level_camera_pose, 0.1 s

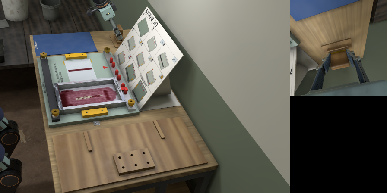R -42 889 1598, 44 89 14, -32 0 95, 59. Base. Camera 943, 7 63 77, 99 -12 0
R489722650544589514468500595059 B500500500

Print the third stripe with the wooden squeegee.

R489723649543589514468500595050
